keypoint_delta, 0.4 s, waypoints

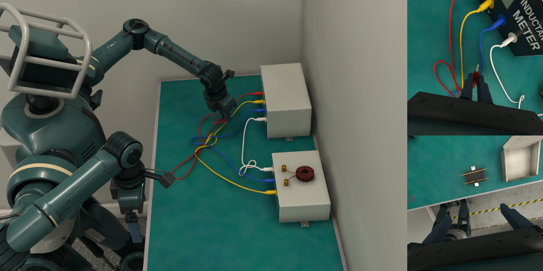R -222 987 857, 0 100 0, 1 0 -100, 110. L -18 1266 1532, 19 97 16, 66 0 -75, 11. Base. Camera 1344, -5 66 75, 100 8 0

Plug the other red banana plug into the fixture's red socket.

R500500500 L512500361496500491519500481 B500500500
